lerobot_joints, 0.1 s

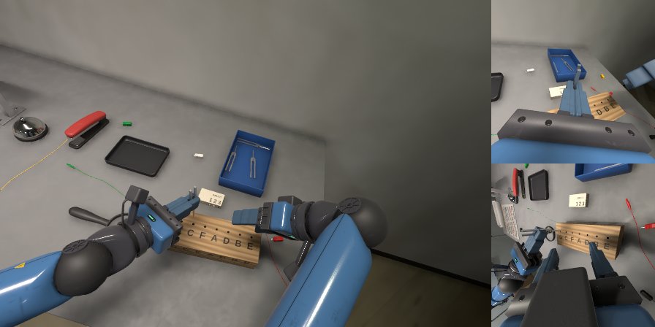R joints 21 12 87 42 -105 -26, 511 -225 168, 11 65 -75, 28 -75 -60, 60. L joints -42 -3 86 -54 -21 -119, 518 -90 153, 86 -38 -33, -39 -92 5, 4. Torso joints 802. Base. Camera 281 -199 634, 63 5 -78, 28 -95 17
{"right_j1.pos": 20.8, "right_j2.pos": 12.5, "right_j3.pos": 87.3, "right_j4.pos": 41.8, "right_j5.pos": -104.5, "right_j6.pos": -25.6, "right_grip.pos": 64, "left_j1.pos": -42.0, "left_j2.pos": -2.9, "left_j3.pos": 85.9, "left_j4.pos": -53.8, "left_j5.pos": -21.3, "left_j6.pos": -119.3, "left_grip.pos": 4, "t1.pos": 801.6, "forward.pos": 0.0, "left.pos": 0.0, "turn_left.pos": 0.0}

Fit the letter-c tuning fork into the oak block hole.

{"right_j1.pos": 20.7, "right_j2.pos": 12.3, "right_j3.pos": 87.2, "right_j4.pos": 41.7, "right_j5.pos": -104.3, "right_j6.pos": -25.7, "right_grip.pos": 64, "left_j1.pos": -41.0, "left_j2.pos": -3.5, "left_j3.pos": 84.2, "left_j4.pos": -58.6, "left_j5.pos": -17.7, "left_j6.pos": -117.2, "left_grip.pos": 0, "t1.pos": 801.7, "forward.pos": 0.0, "left.pos": 0.1, "turn_left.pos": 0.0}
